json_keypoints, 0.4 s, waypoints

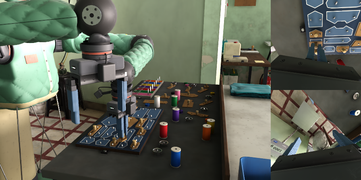R 841 -542 1042, 0 0 -100, 45 89 0, 110. L 754 -265 858, 0 0 -100, 12 99 0, 11. Camera 1153 -1034 1250, -40 88 -27, 91 41 -1
{"right": {"points": [841.8, -542.1, 1161.5, 812.1, -599.7, 1041.5, 870.8, -484.2, 1041.5]}, "left": {"points": [753.6, -264.8, 978.4, 755.6, -249.1, 858.4, 751.8, -280.1, 858.3]}}

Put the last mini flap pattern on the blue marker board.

{"right": {"points": [841.9, -541.9, 1161.4, 812.2, -599.5, 1041.5, 870.8, -484.0, 1041.4]}, "left": {"points": [754.6, -264.0, 960.7, 755.9, -253.7, 840.7, 753.5, -273.8, 840.6]}}
